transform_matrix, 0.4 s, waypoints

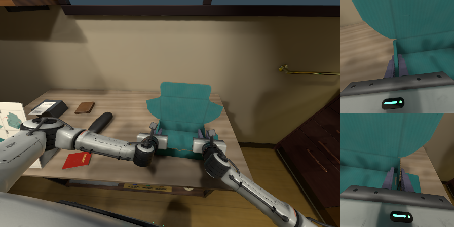R 539 -78 40, 86 8 -51, 9 -100 0, 23. L 507 157 31, 81 7 -58, 8 -100 -1, 10. Base. Head 12 45. Camera 149 17 546, 69 15 -71, 21 -98 0
right matrix: 0.503 0.091 0.859 0.539 0.044 -0.996 0.080 -0.078 0.863 -0.002 -0.505 0.040; gripper: 0.023
left matrix: 0.582 0.083 0.809 0.507 0.044 -0.997 0.070 0.157 0.812 -0.006 -0.584 0.031; gripper: 0.010
base: 0.000 0.000 0.000
head: 0.209 0.785

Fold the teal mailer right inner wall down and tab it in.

right matrix: 0.680 0.081 0.729 0.505 0.054 -0.997 0.061 -0.086 0.732 -0.002 -0.682 0.094; gripper: 0.031
left matrix: 0.546 0.090 0.833 0.511 0.048 -0.996 0.077 0.158 0.837 -0.002 -0.548 0.022; gripper: 0.009
head: 0.208 0.784
